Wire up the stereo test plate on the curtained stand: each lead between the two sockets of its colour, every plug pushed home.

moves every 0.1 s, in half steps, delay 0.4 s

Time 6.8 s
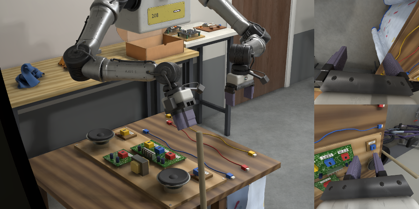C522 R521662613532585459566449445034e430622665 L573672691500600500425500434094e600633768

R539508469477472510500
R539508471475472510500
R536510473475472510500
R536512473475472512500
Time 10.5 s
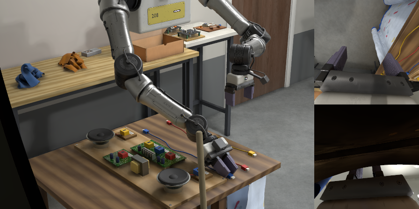C522 R553691591553553434578500563025e471633669 L573672691500600500425500434094e600633768

hold
hold
R500500502
R500494502
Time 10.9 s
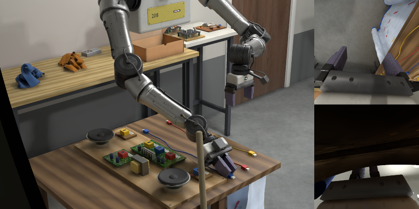C522 R553691591553553434578500563014e471633669 L573672691500600500425500434094e600633768

R498484502502502498500
R496472500506506495500
R492466501513510489500
R490462503519516484500
R487464507524520480500
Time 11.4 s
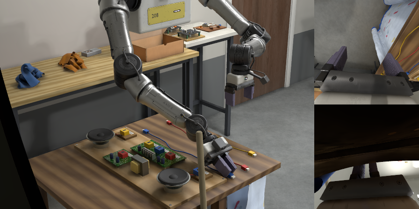C522 R553690591553553434578499562014e470632669 L573672691500600500425500434094e600633768

R489466509524520478500
R485466511524520478500
R485468513524522480500
R483470515524522480500
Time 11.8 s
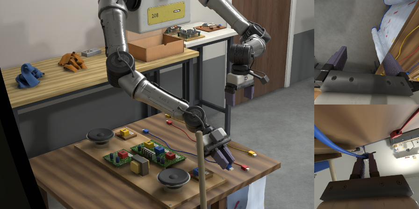C522 R551682592552556435584483552014e463630666 L573672691500600500425500434094e600633768

R481472516522522480500
R478474518522522480500
R478476518524524480500
R478478520524524480500
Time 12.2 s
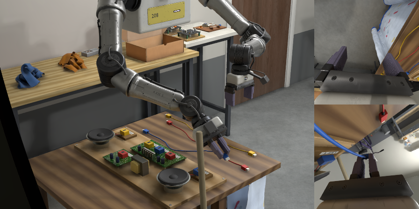C522 R547675595551559437586461533014e456629665 L573672691500600500425500434094e600633768

R476480520522522480500
R476482524522522480500
R474484524524524480500
R474486524524524480500
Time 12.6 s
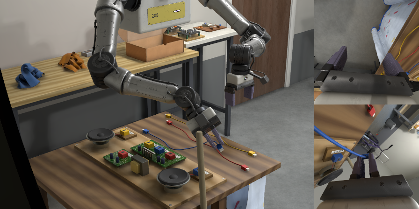C522 R542670599549562439583445510014e449630666 L573672691500600500425500434094e600633768

R474490526522524482500
R474492528522526482500
R474492528522526482500
R472494526522524482500e473516516
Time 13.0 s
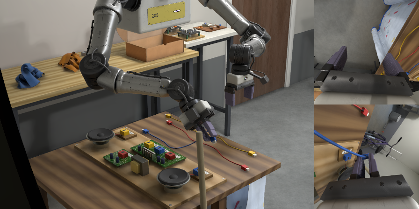C522 R538667603548565441574434489014e443631667 L573672691500600500425500434094e600633768

R472496526522526482500
R471498530522526482500
R471498530522526482500 L500500500
R472502528522526482500
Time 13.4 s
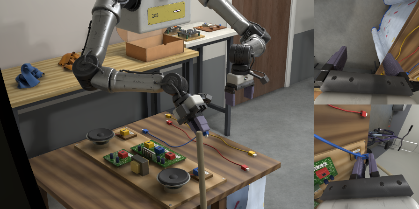C522 R531664610546568443558428462014e435634671 L573672691500600500425500434094e600633768

R472502528521526484500
R470504528521528484500
R470504528521528484500
R472506528521528484500
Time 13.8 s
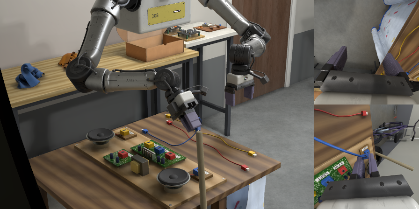C522 R525664615545570445541429443014e431636673 L573672691500600500425500434094e600633768

R472508526519528484500
R472510524519528484500
R472510524519528484500
R472510524519528484500
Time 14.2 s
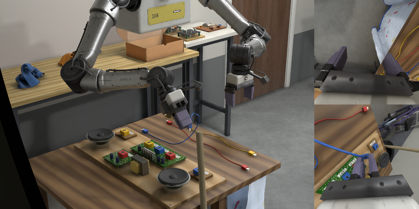C522 R519665622543574448519436426014e425639677 L573672691500600500425500434094e600633768

R470512524521528484500
R470514520519528486500
R470516518519530486500
R471516516519530486500
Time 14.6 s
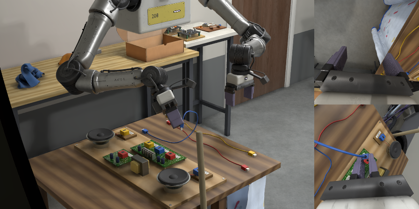C522 R512667627541576450491449415014e419642684 L573672691500600500425500434094e600633768

R471516512519530486500
R473516506519530486500
R474518502519530486500
R474518496517530487500
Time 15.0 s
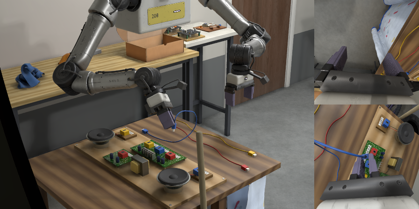C522 R505670632539579453467464413014e415645689 L573672691500600500425500434094e600633768

R475518490517530487500
R479516486519532486500
R485512485519532486500e519522518
R491506487515528489500
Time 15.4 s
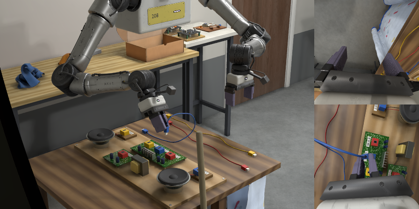C522 R500674632537581455445481419014e413649694 L573672691500600500425500434094e600633768

R495504492511520493500
R497502494506512497500
hold
hold
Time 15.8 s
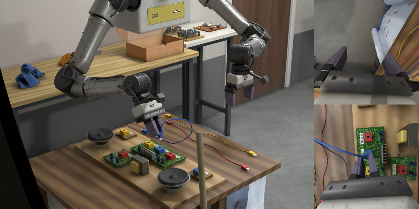C522 R496677629536584458427497432014e416653698 L573672691500600500425500434094e600633768

hold
R500508502
R498518502502500502500
R498522502
R500520500
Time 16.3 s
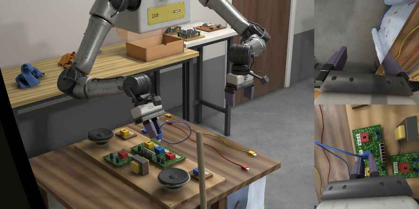C522 R496677628535584459423500436014e417653698 L573672691500600500425500434094e600633768

R502516500
R500512500
R500510500
R500508500
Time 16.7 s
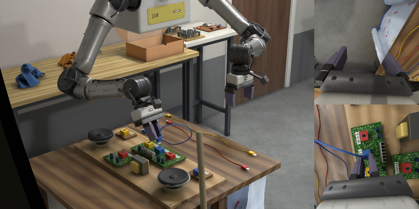C522 R495680629534585459423500436014e418654699 L573672691500600500425500434094e600633768

R500506502
R500506504
R500508504502500502500
R500510504
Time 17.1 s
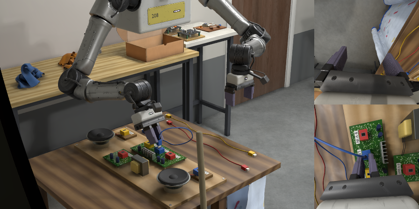C522 R496683628534585459423500436014e418655700 L573672691500600500425500434094e600633768

R498510504
R498510506
hold
hold
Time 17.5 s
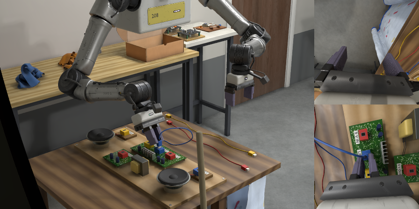C522 R496683628534585459423499436014e418655700 L573672691500600500425500434094e600633768

R499516508504500502500
R499524510506500502500
R499532510
R499538512506498504500
R497542514507498507500
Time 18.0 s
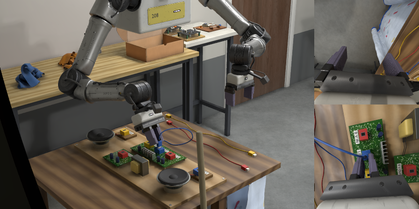C522 R496683628534584459423500436014e418655700 L573672691500600500425500434094e600633768

R496548518509500507500
R496546518
R496538518
R499526512508500505500
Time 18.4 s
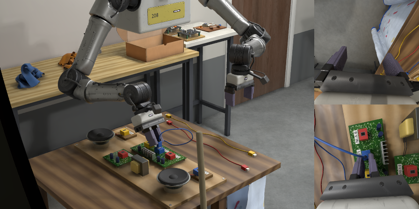C522 R495684628535584458424500435014e418655701 L573672690500600500425500434094e599633768

R499514506506500502500
R500504504504500502500
R500498502502500500500
hold
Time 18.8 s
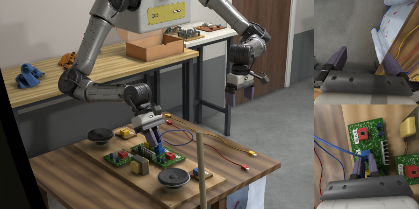C522 R495685628534584459423500436014e418655701 L573672690500600500425500434094e599633768

hold
hold
R502498500500500500510
R502500500500500500511
